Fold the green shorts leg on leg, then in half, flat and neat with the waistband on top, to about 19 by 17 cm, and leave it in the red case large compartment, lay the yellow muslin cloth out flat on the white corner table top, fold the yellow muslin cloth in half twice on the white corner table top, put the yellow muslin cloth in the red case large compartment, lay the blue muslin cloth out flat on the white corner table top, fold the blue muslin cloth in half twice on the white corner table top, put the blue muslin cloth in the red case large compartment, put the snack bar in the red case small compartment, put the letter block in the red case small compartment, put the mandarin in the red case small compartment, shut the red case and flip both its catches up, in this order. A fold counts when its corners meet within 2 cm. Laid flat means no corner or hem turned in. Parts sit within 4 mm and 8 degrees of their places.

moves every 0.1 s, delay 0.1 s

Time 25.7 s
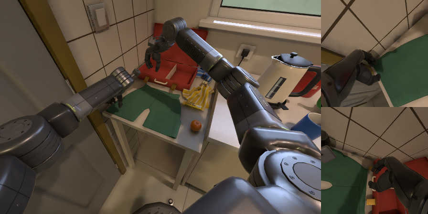C546 R497586408500600500428500570032t515524624i524570625m506570626r490540566l479539560e569564342 L451618373500600500584500445032t515476624i524430626m506429625r490460567l479461560e439563286 E470544

R497502502 L497500499
R497502502 L497500499500499500500
R497503502 L497501499
R498503502 L499501500
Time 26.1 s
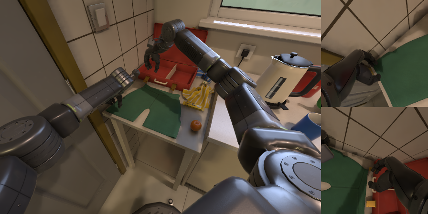C546 R496588409500600500428500569032t515524624i524570625m506570626r490540566l479539560e567564342 L450619373500600500584500446032t515476624i524430626m506429625r490460567l479461560e439564286 E470544

R498503502 L498500500
R497502502500499500500 L498500499
R497503502 L498501499
R497502502 L498501499
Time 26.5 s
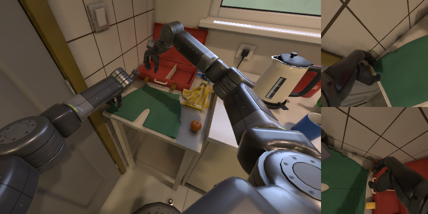C546 R495590411500600499427500569032t515524624i524570625m506570626r490540566l479539560e565565343 L450620374500600500584500446032t515476624i524430626m506429625r490460567l479461560e440564286 E470544

R497503502 L498500500
R497503502 L499500499
R497503502501499500500 L499500499
R497503502 L498501499500499500500
